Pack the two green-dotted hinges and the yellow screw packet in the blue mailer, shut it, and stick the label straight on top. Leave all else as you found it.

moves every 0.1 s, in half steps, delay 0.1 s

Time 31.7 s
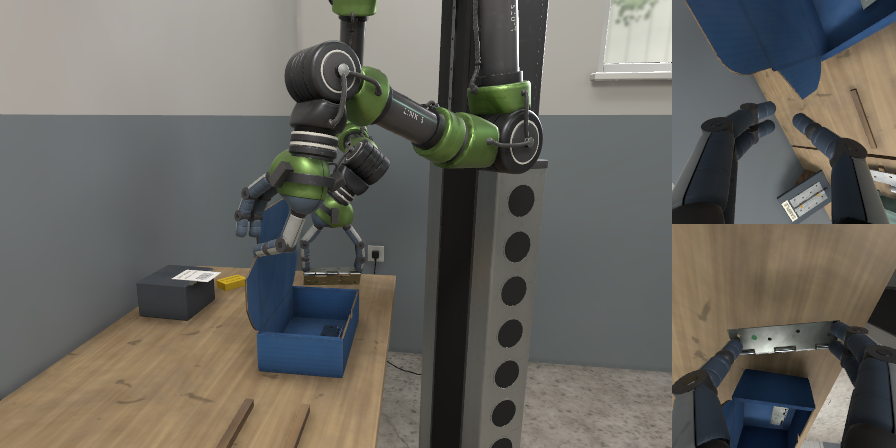C513 R499576500497600502598502519098t500444646i512559647m488559647e505499584 L473538410443575533544562434018t500518646i512483647m488483647e567508448

R514438383511428515500 L471458478452596521500
R491452373512430517500 L469458479451596519500
R478466368512432517500 L468458481451596519500
R471482367514434518500 L468458481450594520500
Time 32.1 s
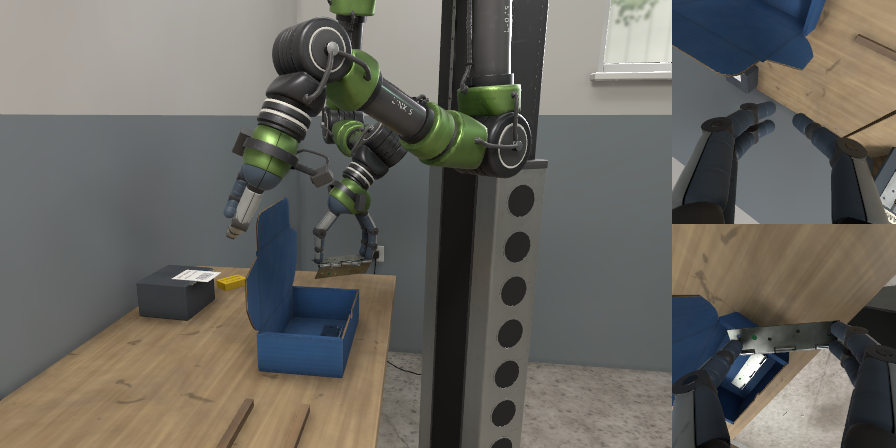C513 R503565479486599507578507563098t500444646i512559647m488559647e506506568 L467530406457580542485539409018t500518646i512483647m488483647e559510443

R465492365513434520500 L468458481448594520500
R465504365514434522500 L467458484448592520500
R467512373512438523500 L469460485450586520500
R477512412509456516500 L478470490463562516500
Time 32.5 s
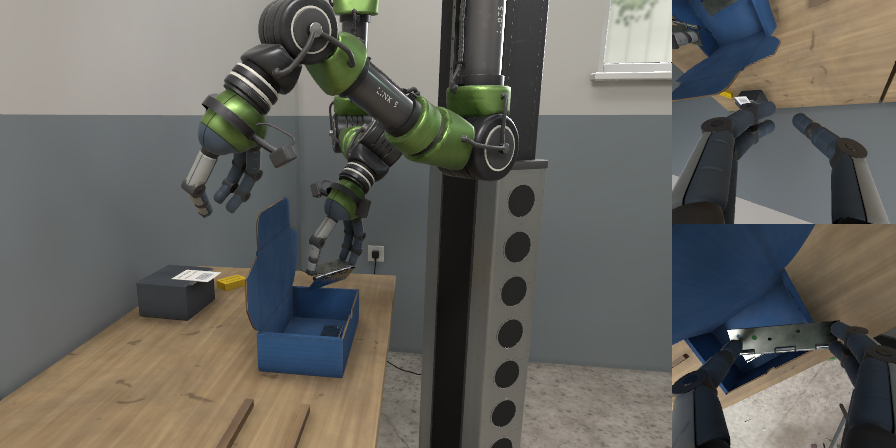C513 R497564456472596507548507588098t500444646i512559647m488559647e511509551 L461524402470588537435509424018t500518646i512483647m488483647e553510439

R489506455504476509500
L498494501
hold
hold
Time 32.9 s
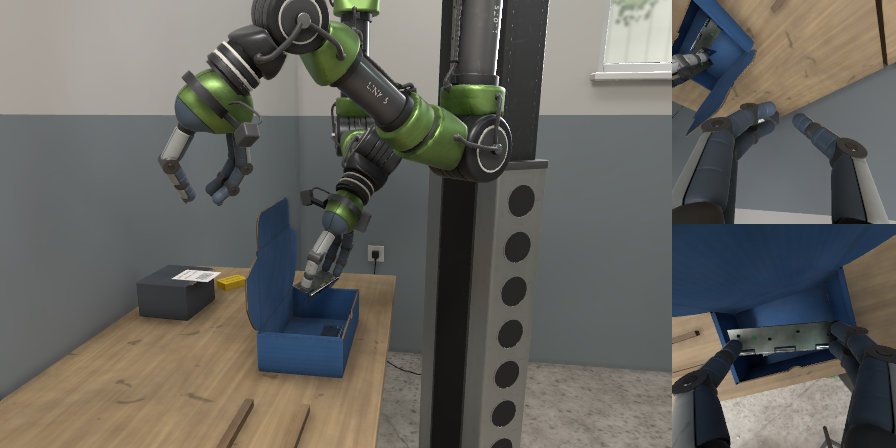C513 R494565447466594506534506594098t500444646i512559647m488559647e511510546 L459521401472591532421497439018t500518646i512483647m488483647e552510438

hold
hold
hold
R502500504 L503498503
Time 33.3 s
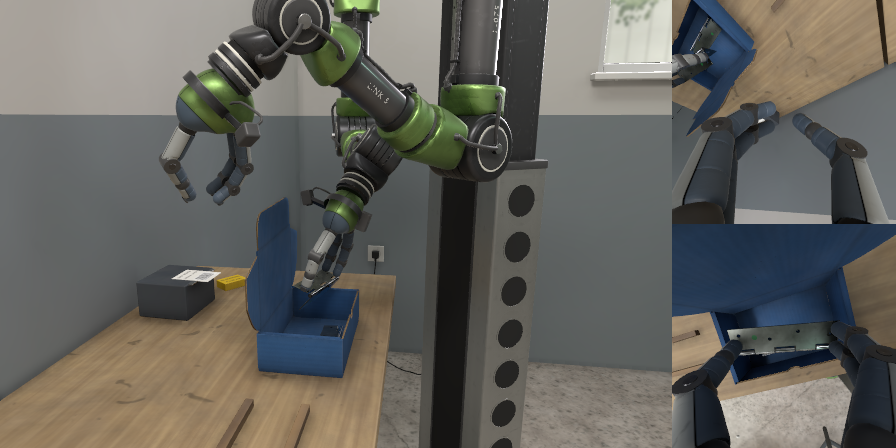C513 R494565447466594505534507594098t500444646i512559647m488559647e511510547 L459521401472591532421496439018t500518646i512483647m488483647e552510438

hold
L504498505
hold
hold
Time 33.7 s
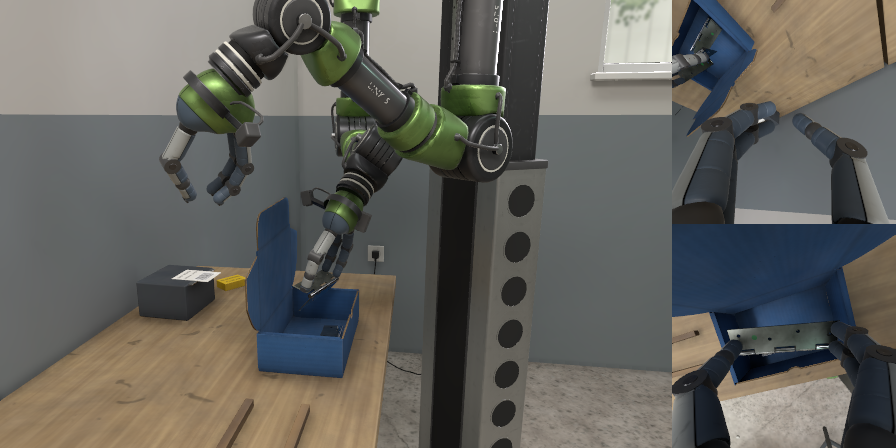C513 R494565448466594505534507594098t500444646i512559647m488559647e511510547 L459521401472590532421497439018t500518646i512483647m488483647e552510438

hold
R491532504
R481564506
R476586506500498500500
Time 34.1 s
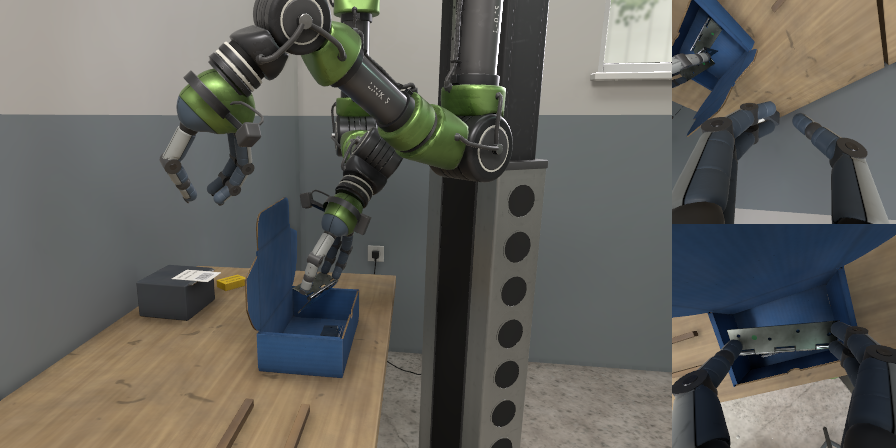C513 R493568448466594505534507594098t500444646i512559647m488559647e511510547 L459521401472590532421497439018t500518646i512483647m488483647e552510438

R484584503
R500572500
R514558496
R520544496498500501500
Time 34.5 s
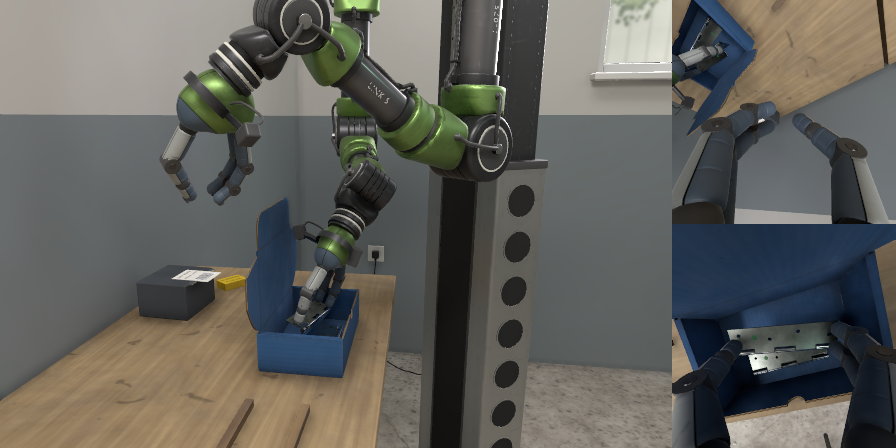C513 R491582448466594505533506594098t500444646i512559647m488559647e511510546 L459521401472591532421497439018t500518646i512483647m488483647e552510438

R518532497
R511520500
R504510500
hold
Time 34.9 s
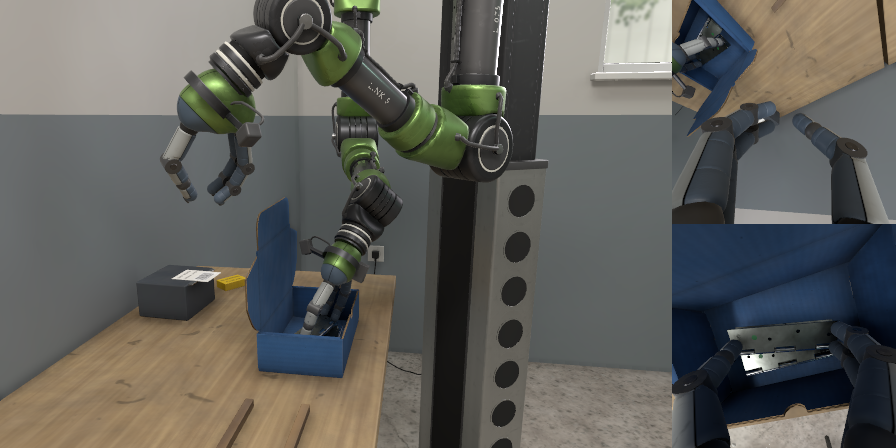C513 R493587447466594505533507594098t500444646i512559647m488559647e511510543 L459521401472590532421497439018t500518646i512483647m488483647e552510438

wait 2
Rt500524500i500480501m500480501
Rt500508502i500492502m500492502
Rt500491501i500506501m500506501
Rt500485499i500511499m500511499
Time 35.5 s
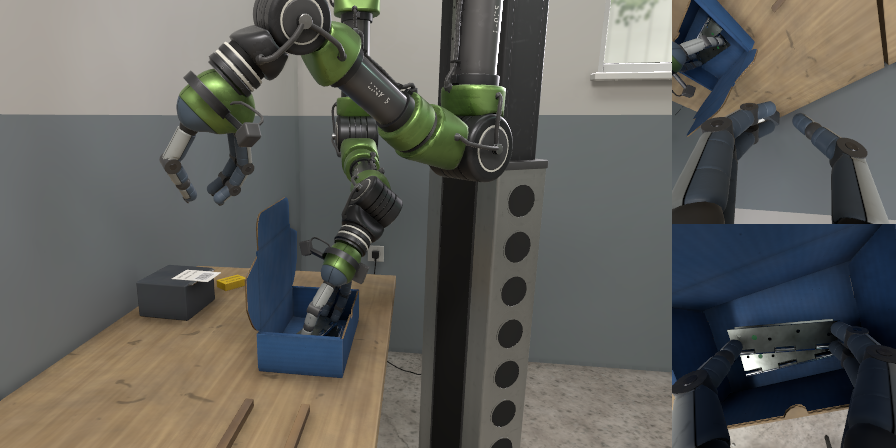C513 R493587447466594505533507594098t500444646i512559647m488559647e512510543 L459521401472590532421497439018t500518646i512483647m488483647e552510438

Rt500484498i500512498m500513498
Rt500492498m500511497
Rm500504499
Ri500501500m500499500
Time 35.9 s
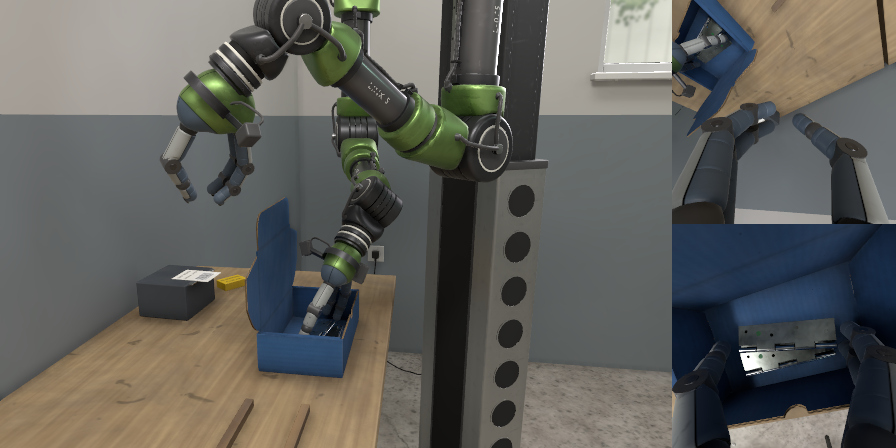C513 R493587447466594505533507594124t500429646i512569647m488571646e512510543 L459521401472590532421497439018t500518646i512483647m488483647e552510438

hold
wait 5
R505492502
R509478500
R520450500
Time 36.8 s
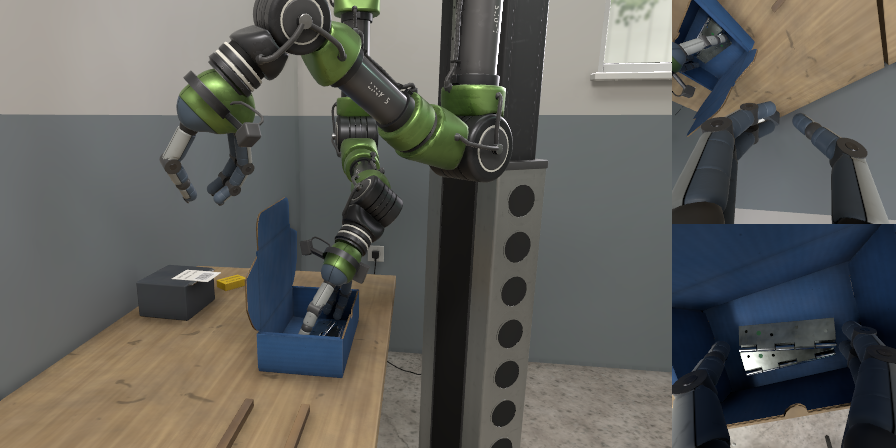C513 R493587447466594505533507594124t500429645i512570647m488570646e511510543 L459521401472590532421497439018t500518646i512483647m488483647e552510438

R533414496
R534408498
R526434500
hold
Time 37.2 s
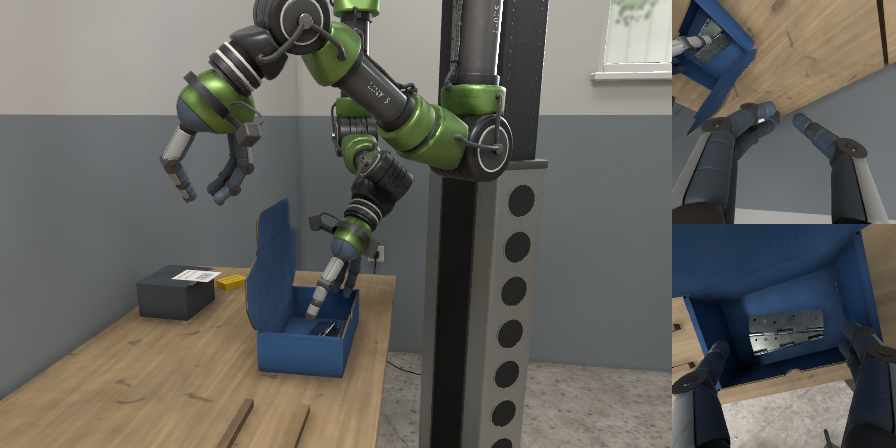C513 R498574446466594505533507594124t500429645i512570647m488570646e511510545 L459521401472590532421497439018t500518646i512483647m488483647e552510438

hold
hold
hold
hold
R495458518489508500500t500505500i500496500m500495500
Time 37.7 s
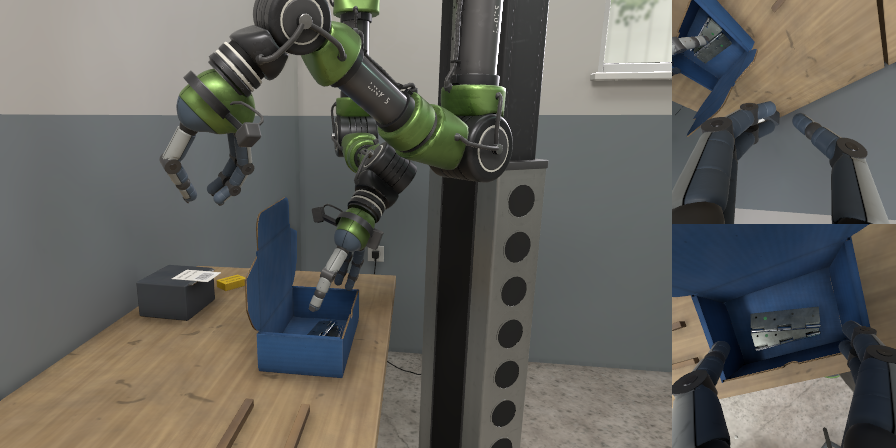C513 R499572446466594505533507594124t500429645i512570647m488570646e511510545 L459521401472590532421497439018t500518646i512483647m488483647e552510438

R489414535478514501500t500512500i500488500m500487500
R485382550470520500500t500512500m500488500
R483374557470524500500t500512500i500489500m500488500
R482372560470526500500t500512500i500489500m500488500
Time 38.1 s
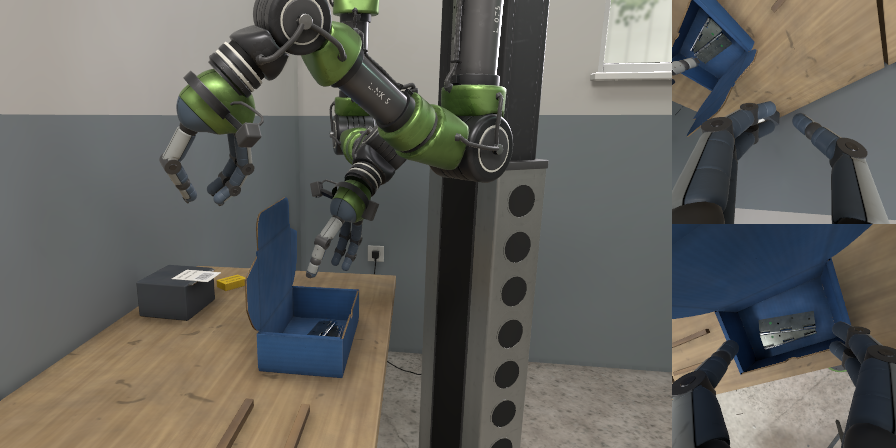C513 R497559451466594496540518590101t500441646i512559647m488558647e510509553 L459521401472590532421497439018t500518646i512483647m488483647e552510438

R476374561470530500500t500512500i500489500m500488500
R465384565471536499500t500512500i500489500m500488500
R449398572474544496500t500505500i500489500m500495500
R428428581480554489500t500505500i500496500m500495500
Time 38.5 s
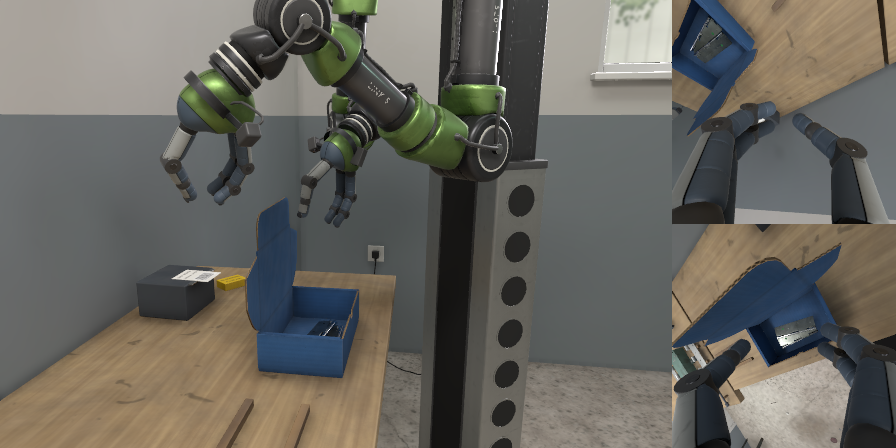C513 R492538461465593486555532577073t500455646i512546647m488544647e507507565 L459521401472590532421497439018t500518646i512483647m488483647e552510438

R412458588487562484500i500495500
R404490590492568482500t500505500m500496500
R399512589494570481500t500502500m500498500
R401532589497570482500t500505500i500496500m500496500
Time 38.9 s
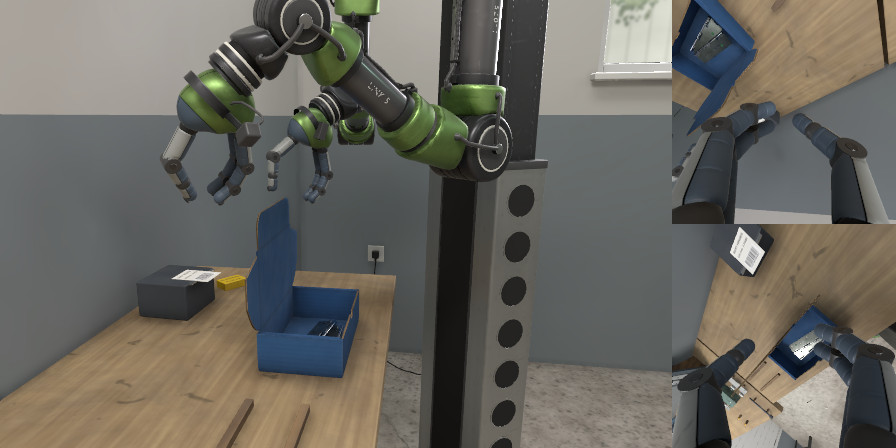C513 R478532476470595490581531550064t500459646i512541647m488540647e512504573 L459521401472591532421497439018t500518646i512483647m488483647e552510438

R403544588497570482500t500499500i500499500m500499500
R408558585498570481500t500499500m500501500
R412568584497570482500i500501500
R421582580497570482500m500501500
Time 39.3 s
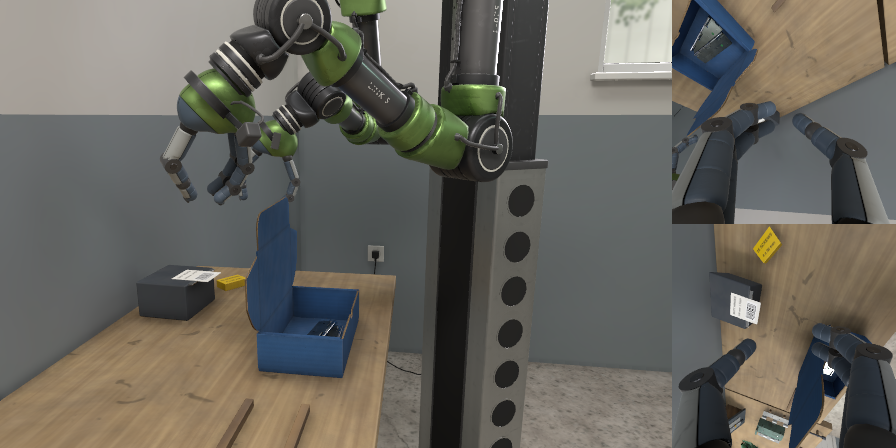C513 R462539490479598498597521512063t500460646i512539647m488539647e524504572 L459521401472591532421497439018t500518646i512483647m488483647e552510438

R429592577495568485500
R434602574496568486500
R438606573496566486500
R441608571496566486500
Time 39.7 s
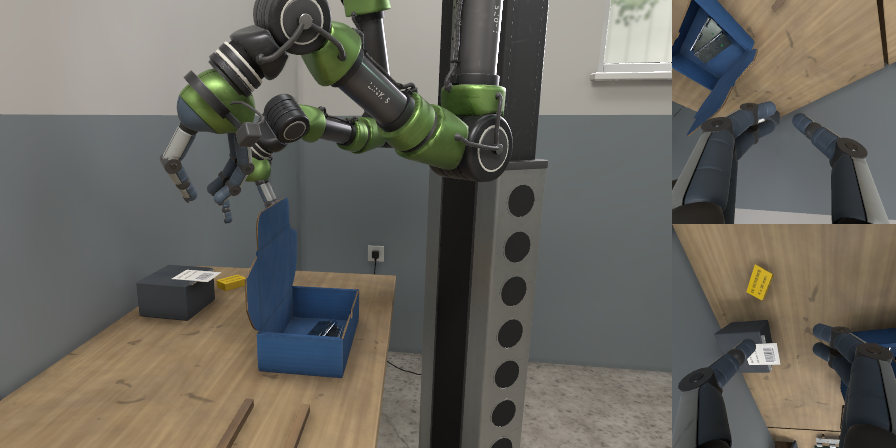C513 R450555503489599502596511473063t500459646i512539647m488540647e530506563 L459521401472591532421497439018t500518646i512483647m488483647e552510438

R445608570494564487500
R448608571494564487500
R451602567495560489500
R467572549497544493500
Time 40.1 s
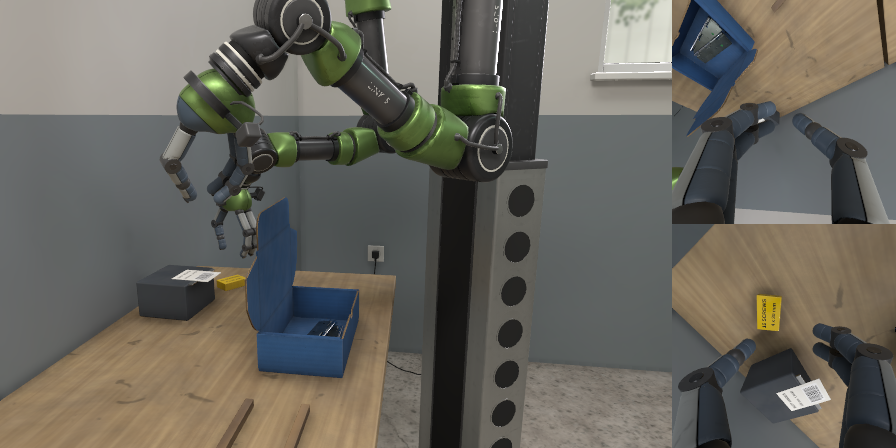C513 R440573515498600501579502439063t500459646i512539647m488540647e528508552 L459521401472591532421497439018t500518646i512483647m488483647e552510438

R483538527
hold
hold
hold
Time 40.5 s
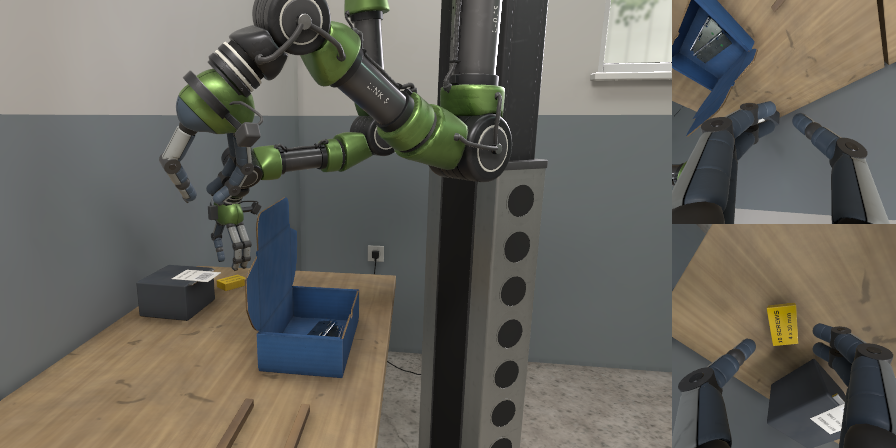C513 R437580519500600500570500428063t500459646i512539647m488540647e524509548 L459521401472591532421497439018t500518646i512483647m488483647e552510438

hold
hold
hold
hold
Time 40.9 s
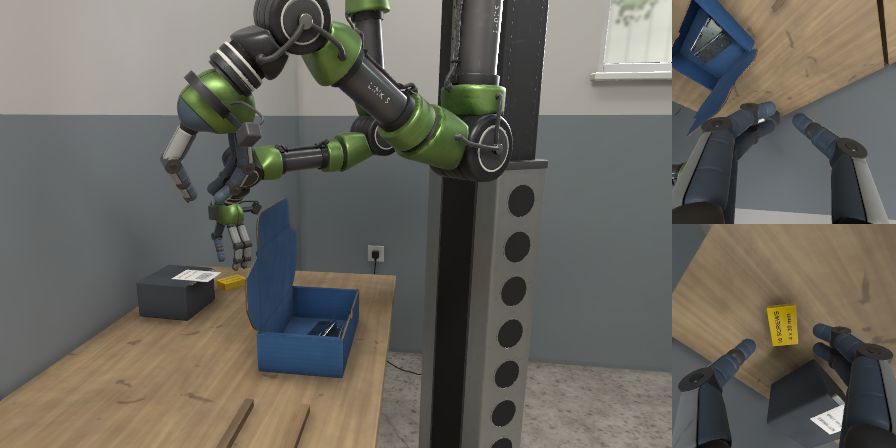C513 R437580519500600500570500428063t500459646i512539647m488540647e524509548 L459521401472591532421497439018t500518646i512483647m488483647e552510438

hold
R502498499
hold
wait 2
R501524502
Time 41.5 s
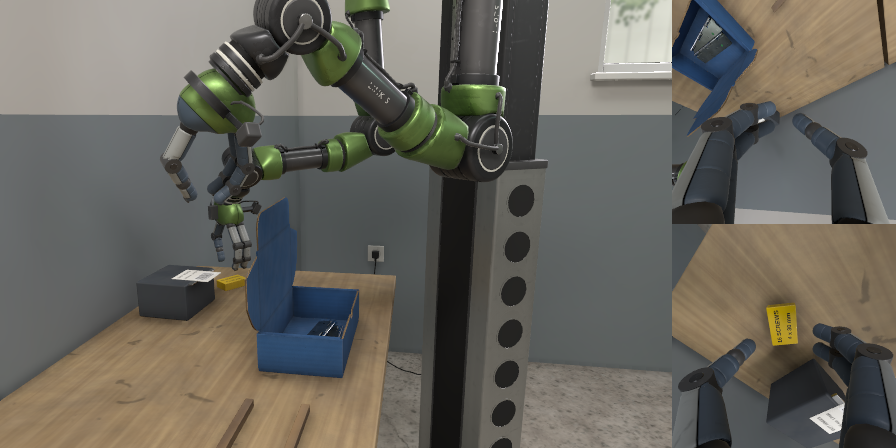C513 R437580519500600500570500428063t500459646i512539647m488540647e524509548 L459521401472591532421497439018t500518646i512483647m488483647e552510438

R502544504
R502552504500498500500
R501546502
R501538502
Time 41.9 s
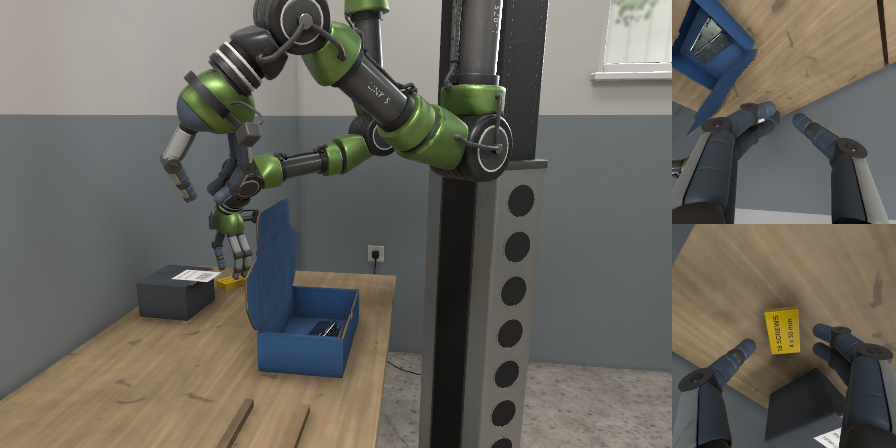C513 R437587519500600500570500429063t500459646i512539647m488540647e523509547 L459521401472591532421497439018t500518646i512483647m488483647e552510438

R503532501
R503522501
hold
hold
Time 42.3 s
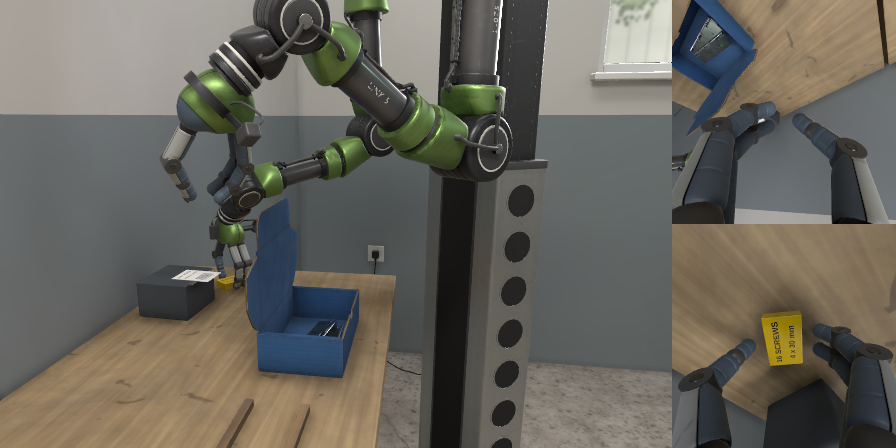C513 R437592519500600500570500429063t500459646i512539647m488540647e521509546 L459521401472591532421497439018t500518646i512483647m488483647e552510438

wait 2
Rt500505500i500495500m500495500
hold
Rt500505500i500495500m500495500
Rt500505500i500495500m500495500
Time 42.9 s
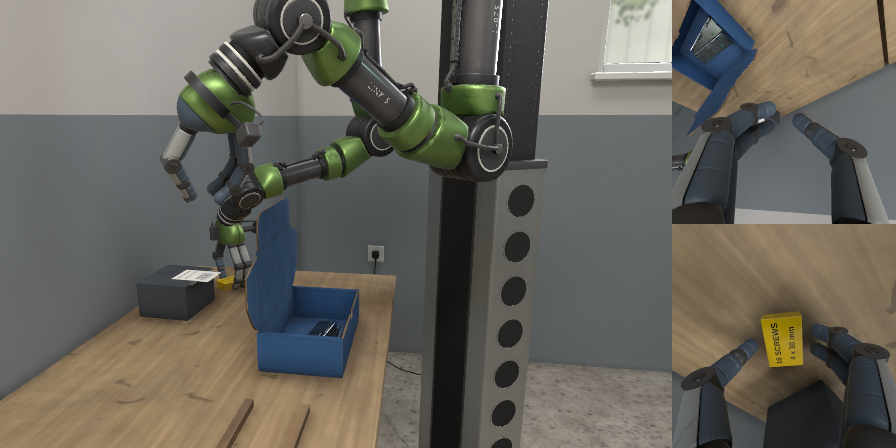C513 R437592519500600500570500429056t500463646i512536647m488536647e521509546 L459521401472591532421497439018t500518646i512483647m488483647e552510438

Rt500505500i500495500m500495500
Rt500505500i500494500m500495500
Rt500505500i500494500m500495500
Rt500505500i500494500m500495500
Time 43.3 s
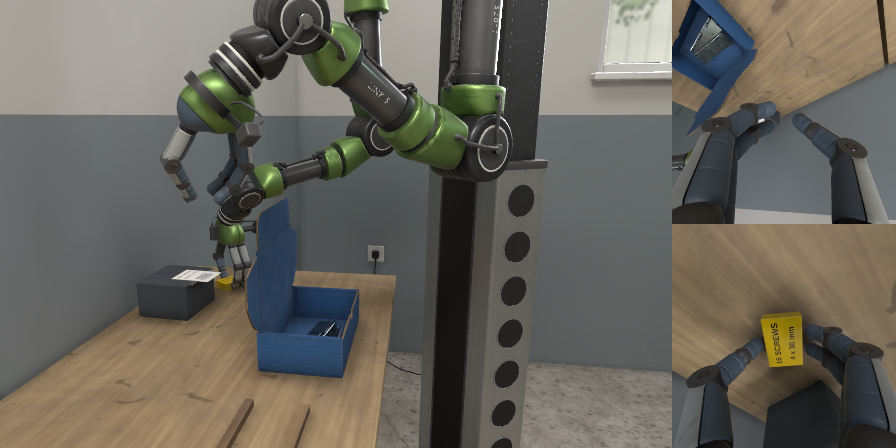C513 R437592519500600500570500429045t500469646i512530647m488531647e521509546 L459521401472591532421497439018t500518646i512483647m488483647e552510438

Rt500506500i500494500m500495500
Rt500506500i500494500m500495500
Rt500500499i500499500m500499500
Rt500505498i500496498m500497499
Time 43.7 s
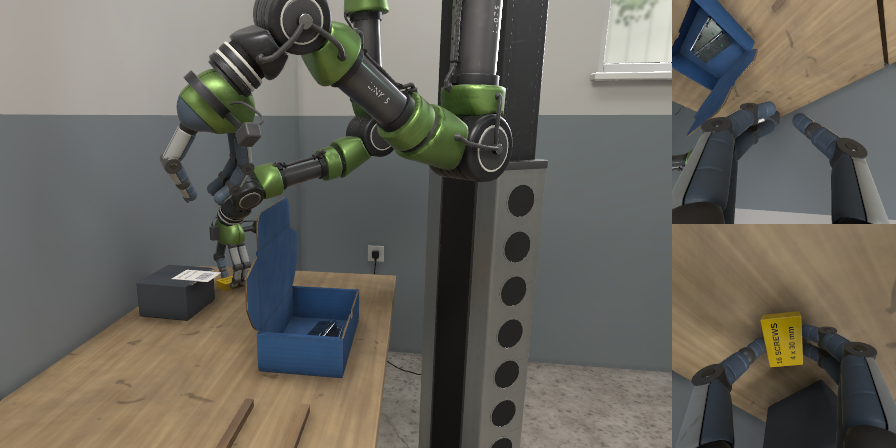C513 R437592519500600500570500429037t500473646i512526648m488527647e521509546 L459521401472591532421497439018t500518646i512483647m488483647e552510438

Rt500509497i500493497m500494498
Rt500513497i500490497m500492498
Rt500512497
Rm500492498
hold
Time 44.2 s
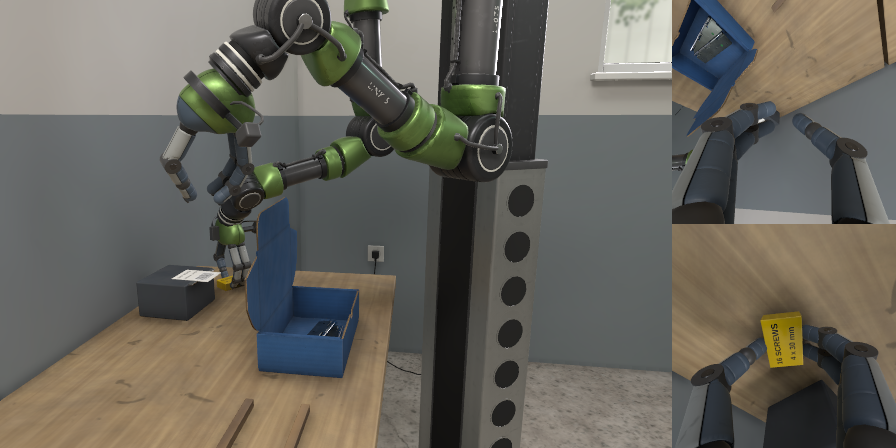C513 R437592519500600500570500429035t500474645i512526646m488526646e521509546 L459521401472591532421497439018t500518646i512483647m488483647e552510438

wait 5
R501482502
R501462502
R503438501
R508424499500498500500
R537416484503480497500
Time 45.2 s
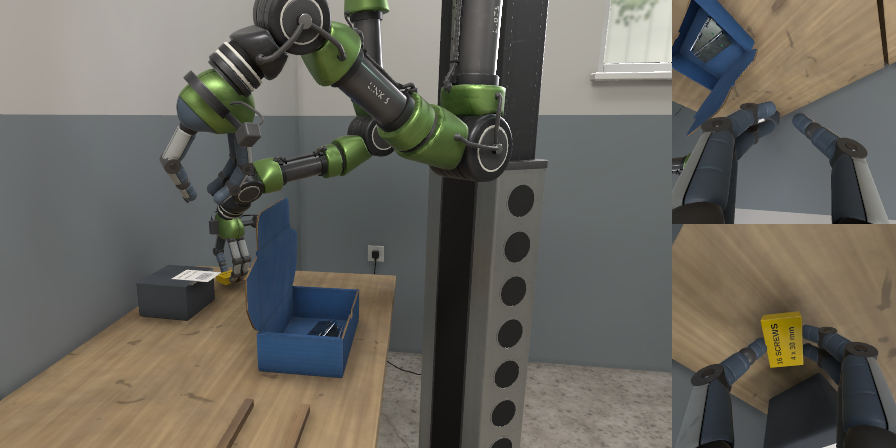C513 R437587520500600500570500429035t500474645i512526646m488526646e523509547 L459521401472591532421497439018t500518646i512483647m488483647e552510438

R570416470508460492500
R595418459509444490500
R605418456510436489500
R609418455509434490500
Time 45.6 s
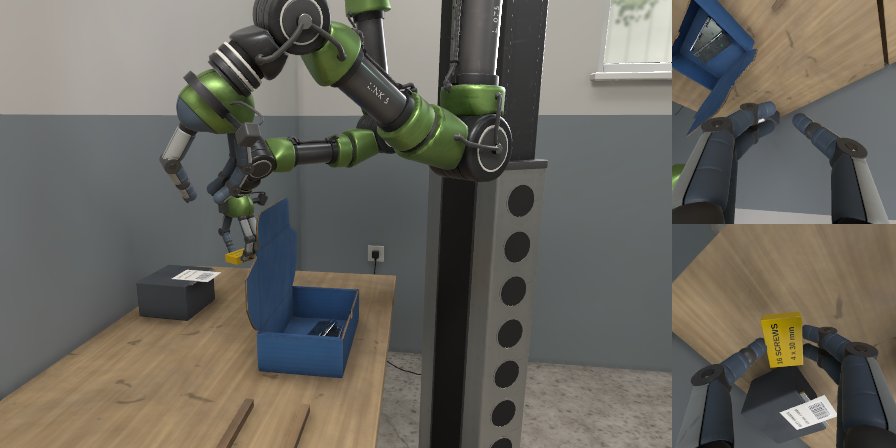C513 R446573515503600503582500443035t500474645i512526646m488526646e529508553 L459521401472591532421497439018t500518646i512483647m488483647e552510438

R609420455509432490500
R611422454508428488500
R611424454508426488500
R612428451508422488500
